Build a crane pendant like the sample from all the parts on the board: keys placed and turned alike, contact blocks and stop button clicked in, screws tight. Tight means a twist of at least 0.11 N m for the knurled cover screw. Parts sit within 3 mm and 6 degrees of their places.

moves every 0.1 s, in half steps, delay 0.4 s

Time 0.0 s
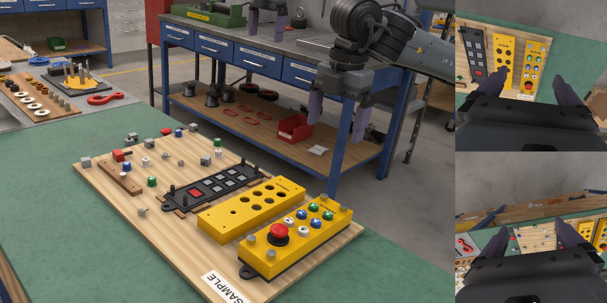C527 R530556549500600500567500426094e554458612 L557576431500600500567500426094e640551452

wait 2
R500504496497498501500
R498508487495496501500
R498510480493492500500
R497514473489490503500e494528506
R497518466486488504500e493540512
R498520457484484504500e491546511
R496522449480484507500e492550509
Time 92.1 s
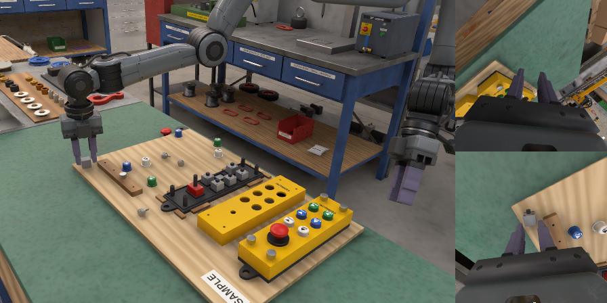C527 R412629479500600500589500545029e487559527 L591606414476585453503452412030e650573517

hold
hold
hold
hold
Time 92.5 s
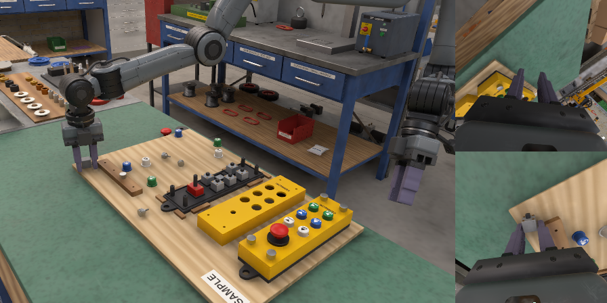C527 R412633479500600500589500545029e486558526 L591606414476585453503452412030e650573517

hold
Re493498508
hold
R499484502e495500509
R501458498
R513444494492516509500
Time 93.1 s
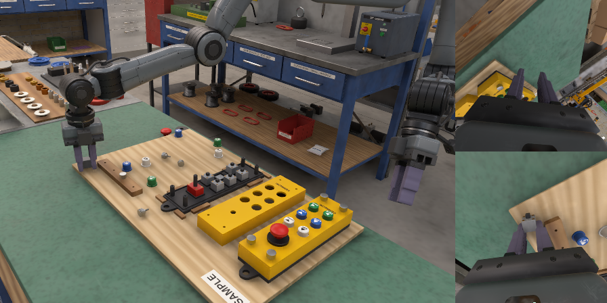C527 R412633479500600500589500545023e487558526 L591606414476585453503452412030e650573517

R535448484481538524500
R563462479472552532500
R586478472464560534500e612552589
R601488467455562534500e599536612
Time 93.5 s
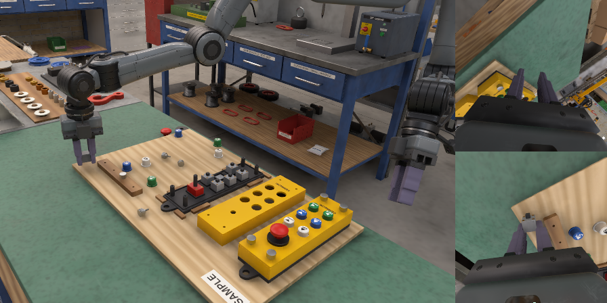C527 R412626478498600499590502543023e486559528 L591606414476585453503452412030e650573517

R604490466448558530500
R606490465443554526500
R609488465437552523500
R614488468436550518500
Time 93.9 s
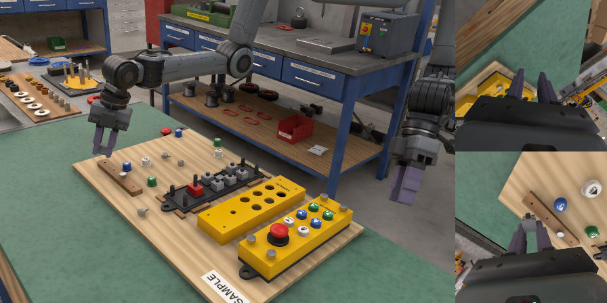C527 R427619473471594482595530500023e507570541 L591606414476585453503452412030e650573517

R616488469439542508500e595498516
R615486466448530493500e580494510
R616488464463516469500e571490502
R620488457474504450500e547492502
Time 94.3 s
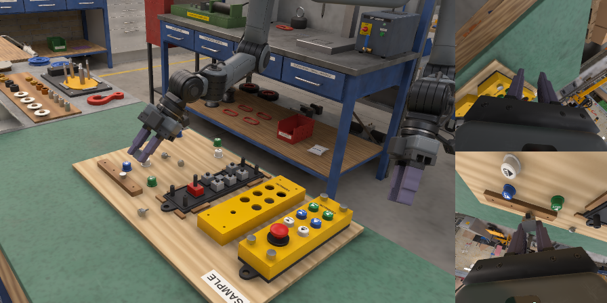C527 R451616465443573462578534448023e523573562 L591606414476585453503452412030e650573517

R624488455479500441500e527494505
R623486457482498440500e510496511
R625484458483496439500e497498512
R606488465488496446500e487500513
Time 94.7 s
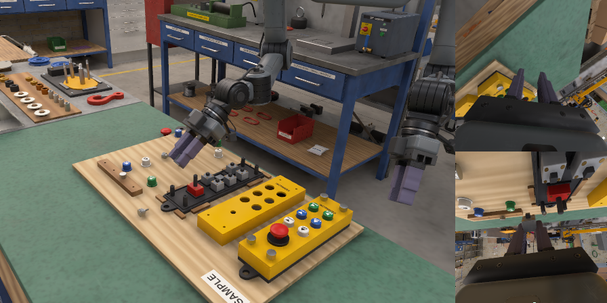C527 R477613458444567450567501426023e542571564 L591606414476585453503452412030e650573517

R557494482494498471500e460504516
Re432506520
R502502501e422504519
Re419500515
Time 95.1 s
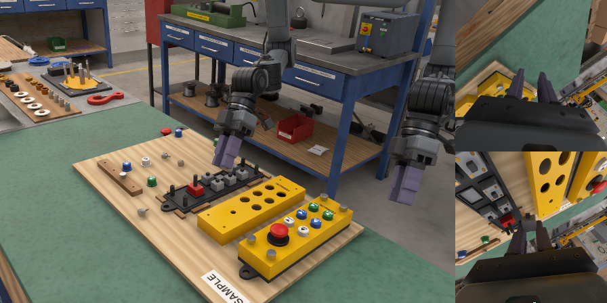C527 R504610448477577440559462429023e545570566 L591606414476585453503452412030e650573517

Re418498509
Re418494505
Re420490502
Re422486498
